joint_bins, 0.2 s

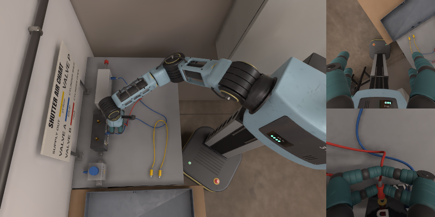R joints -21 48 23 81 53 -81 -54, 298 -577 889, -1 2 -100, 85 52 0, 0, tips 19 -4 107, 19 6 107, -19 11 106, -19 -12 106. L joints 131 11 -98 79 -50 98 -21, 412 -13 1365, 0 0 -100, 0 -100 0, 112, tips 19 66 131, 19 -66 131, -19 -66 131, -19 66 131. Torso joints 861. Base. Camera 444 -291 1847, -33 -15 -93, -56 83 6

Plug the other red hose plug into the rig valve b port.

132 129 126 123 128 128 126 0 128 128 128 128 128 128 128 128 128 128 128 128 128 128 128 128 128 128 128 255 128 128 128 128 128 128 128 128 128 128 128 128 128 128 128 128
